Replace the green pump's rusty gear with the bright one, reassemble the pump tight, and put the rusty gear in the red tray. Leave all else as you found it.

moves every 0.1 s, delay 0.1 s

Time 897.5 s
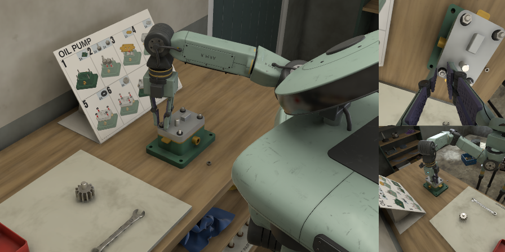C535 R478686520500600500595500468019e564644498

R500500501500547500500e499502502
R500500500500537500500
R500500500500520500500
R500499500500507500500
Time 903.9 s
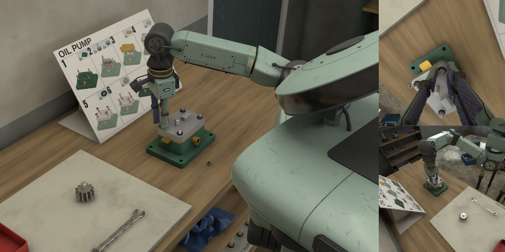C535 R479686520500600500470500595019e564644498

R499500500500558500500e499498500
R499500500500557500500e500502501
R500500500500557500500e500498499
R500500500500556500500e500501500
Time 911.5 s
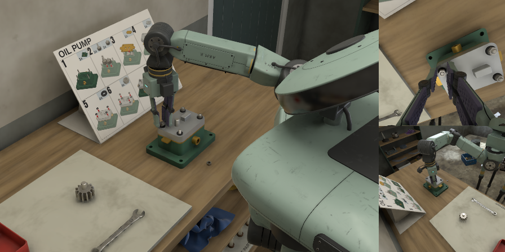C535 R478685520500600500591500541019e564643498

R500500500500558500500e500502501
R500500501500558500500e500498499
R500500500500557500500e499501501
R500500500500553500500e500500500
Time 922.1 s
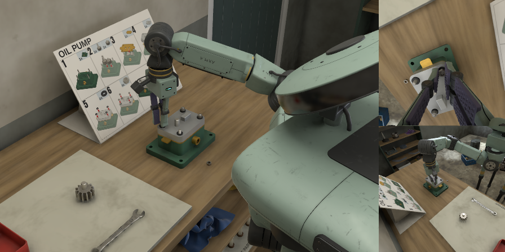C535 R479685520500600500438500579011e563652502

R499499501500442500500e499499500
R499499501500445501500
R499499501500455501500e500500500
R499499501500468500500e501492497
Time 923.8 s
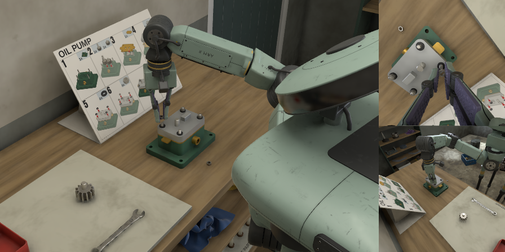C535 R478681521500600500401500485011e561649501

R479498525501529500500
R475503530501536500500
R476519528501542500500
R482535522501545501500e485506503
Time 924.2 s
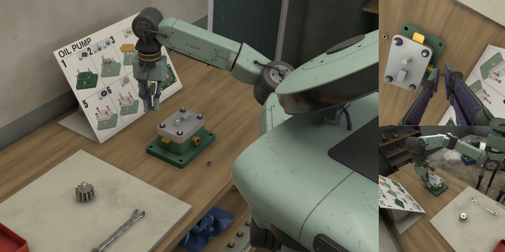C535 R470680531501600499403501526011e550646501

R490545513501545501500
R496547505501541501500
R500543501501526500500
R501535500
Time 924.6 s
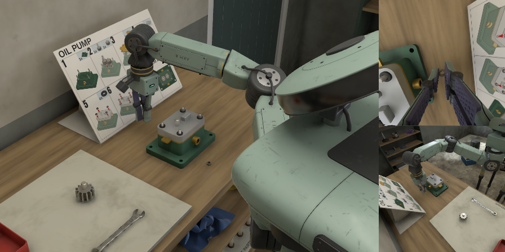C535 R464696537500600500438500578011e547650503

R500525500
R500517500
R500509500
hold
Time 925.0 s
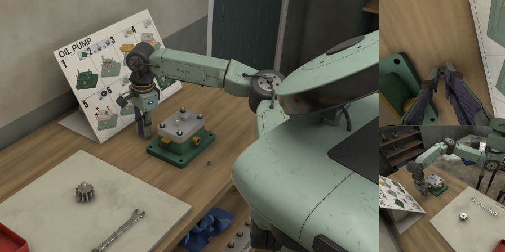C535 R464708538500600500444500583011e548654505

hold
hold
R500500500500500500511
hold
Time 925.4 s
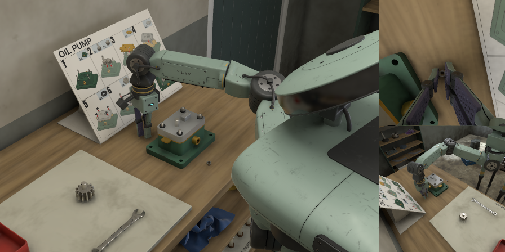C535 R464709537500600500444500583012e549655505

hold
hold
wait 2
R500493500500500500497
R500485500500502500500
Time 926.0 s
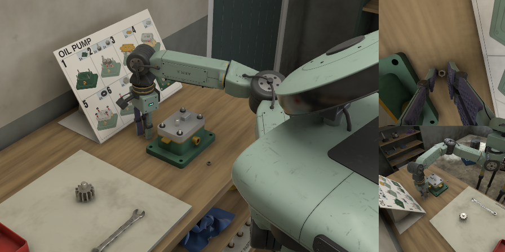C535 R464709538500600500444500583022e549655505

R500475500500509500500
R500470500500518500500
R500464500500525500500
R502459500500529500500
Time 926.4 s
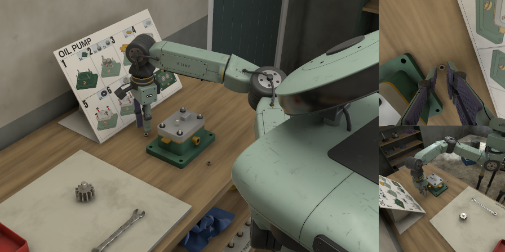C535 R464700538500600500456500590019e547650503

R511458501500532500500e502482492
R521461502500534500500e511488494
R535476505500534500500
R543491505500533500500
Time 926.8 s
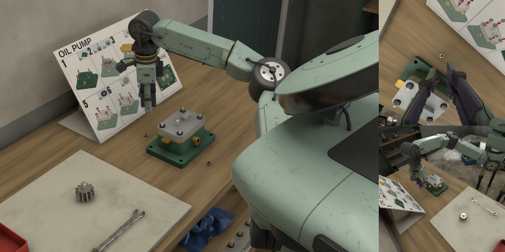C535 R469682538500600500501500600019e548642500

R544499505499531500500e537501496
R538499505499527500500e531506498
R531501505500522500500e524503497
R523501502500516499500
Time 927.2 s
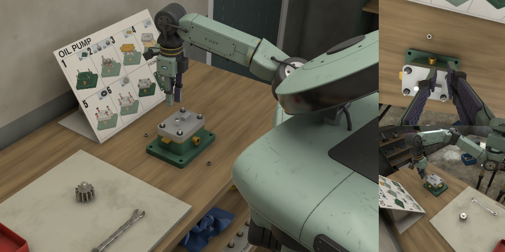C535 R487680540499600500545500590019e563642498

R512500501500509499500
R504500501
hold
R500500500
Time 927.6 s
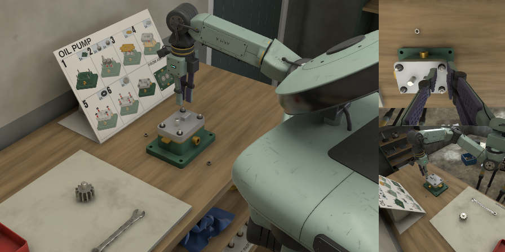C535 R493680541500600501558500581019e568641496

R500501500
R500507499500499500500
R500514499
R500515499499499500500
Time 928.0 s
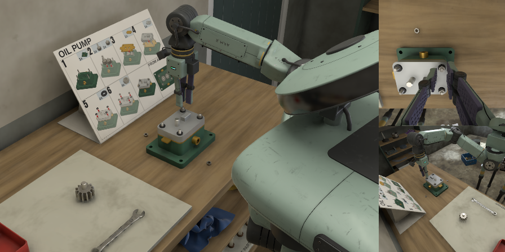C535 R493682541500600500557499582019e568642496

R500512500
R500507500
hold
hold
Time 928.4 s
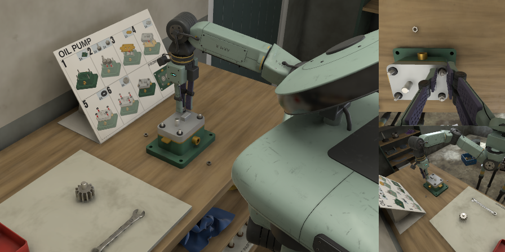C535 R493686540500600500557500582019e569644497

R500500500500500500481
hold
hold
hold
hold
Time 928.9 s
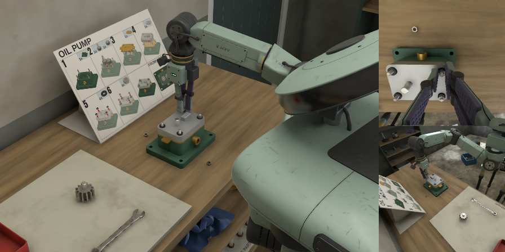C535 R493686541500600500557500582013e569644497

hold
hold
hold
R500500500500478500500
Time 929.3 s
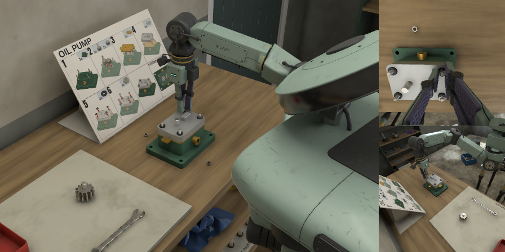C535 R493686540500600500557500582011e569644497

R500499500500455501500
R500499500500446501500
R500499500500446500500
R500499500500446500500
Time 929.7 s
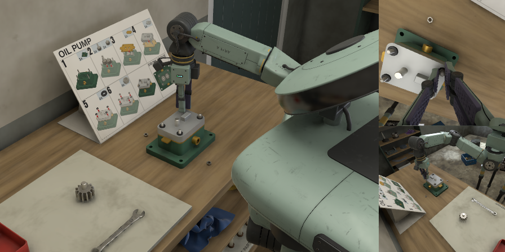C535 R493686540500600500508500600011e570648499

R500499500500444500500
R500499500500445501500
R500499500500446501500e500503501
R500499500500445500500e501496498
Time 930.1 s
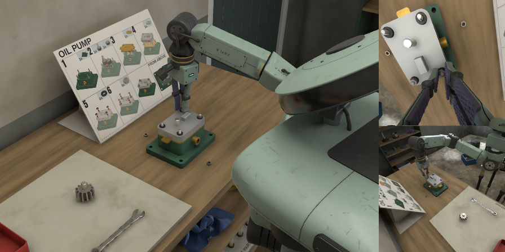C535 R493686540500600500435500576011e569653501

R500499500500445500500
R500499500500445500500e499504502
R500499500500446500500e500498499
R500499500500446500500
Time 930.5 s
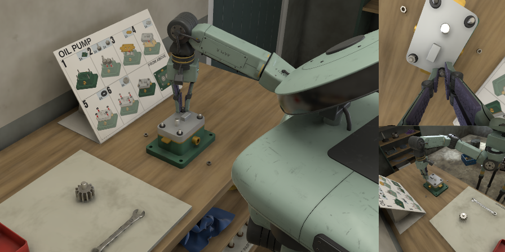C535 R493686541500600500400500505011e569653501

R500499500500447500500
R500499500500458500500
R500499500500472500510
R500499500500486500508
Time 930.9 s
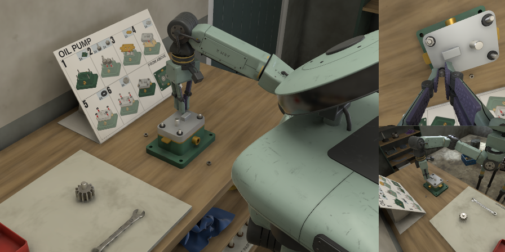C535 R493686541500600500422500438011e569655502

R500500500
hold
R500501500500504500500
R500500500500523500500
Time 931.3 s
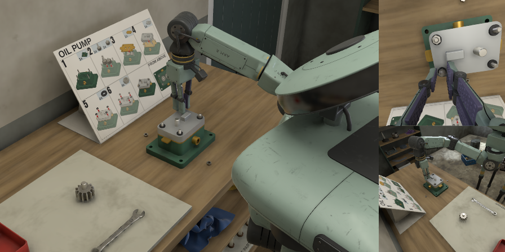C535 R493686541500600500430500428019e569656502

R500500500500544500500e503489495
R500500500500554500500
R500500499500556500500
R500500500500557500500
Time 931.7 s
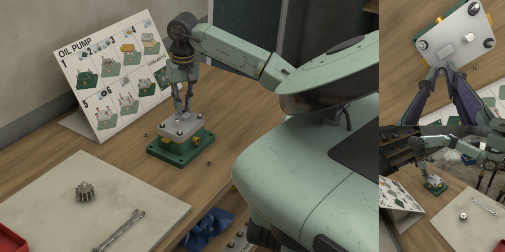C535 R493686541500600500404500473019e569652501

R500499500500556500500
R500499500500556501500
R500500500500557501500
R500500500500557500500
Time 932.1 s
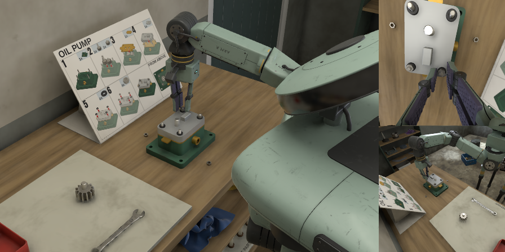C535 R493686541500600500415500553019e570647498

R500500500500556500500e500494497
R500500499500556500500
R500500500500557500500e501500500
R500499500500556500500e500502501
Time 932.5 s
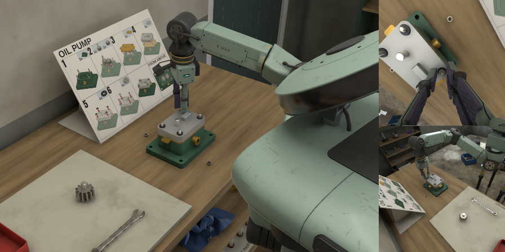C535 R493686540500600500483500599019e570644497

R500500500500556500500
R500501500500557500500e501500499
R500500500500556500500
R499500500500555500500e500501501
